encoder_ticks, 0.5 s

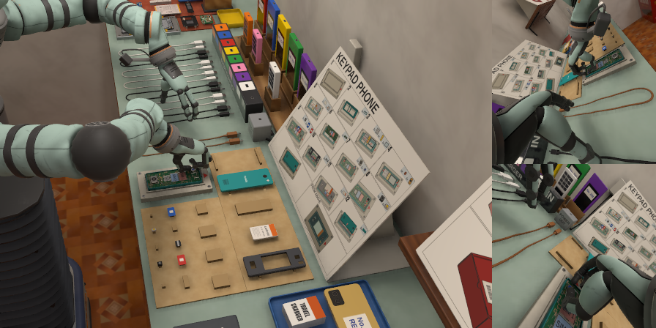R joints 117 63 -108 122 -151 73 -99, 554 -140 21, 5 0 -100, 100 -2 5, 2, tips 15 28 91, 16 50 92, 6 37 61. L joints 84 51 -52 108 96 -80 40, 546 36 72, 0 0 -100, -57 82 0, 81, tips 13 10 103, 18 -89 104, 3 -90 105. Torso joints 125. Base. Camera 396 -1106 922, 21 71 -67, 97 -25 4
3380,2767,824,3433,327,2878,926,2,15,28,91,16,50,92,6,37,61,3005,2627,1452,3273,3139,1142,2504,81,13,10,103,18,-89,104,3,-90,105,125,0,0,2048

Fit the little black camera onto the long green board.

3400,2788,829,3442,353,2879,904,2,15,28,91,16,50,92,6,37,61,3005,2627,1452,3273,3139,1142,2504,81,13,10,103,18,-89,104,3,-90,105,125,0,0,2048
